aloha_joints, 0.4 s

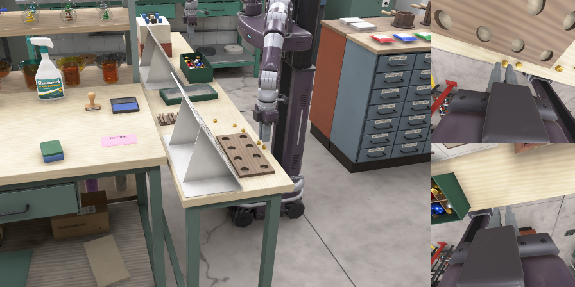R joints 36 15 48 95 -1 22 -35, 329 -385 132, 0 -1 -100, 0 -100 1, 13. L joints 65 77 9 41 0 54 -57, 298 689 54, -1 0 -100, 13 -99 0, 13. Torso joints 794. Base. Camera 882 2032 841, -25 -84 -49, -96 27 2
[1.126, 1.340, 0.150, 0.721, -0.005, 0.935, -0.992, 0.14, 0.630, 0.261, 0.830, 1.665, -0.018, 0.380, -0.614, 0.14, 0.794, 0.000, 0.000, 0.000]

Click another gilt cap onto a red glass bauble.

[1.128, 1.328, 0.159, 0.732, 0.000, 0.922, -0.702, 0.14, 0.630, 0.261, 0.830, 1.665, -0.018, 0.381, -0.614, 0.14, 0.794, 0.000, 0.000, 0.000]
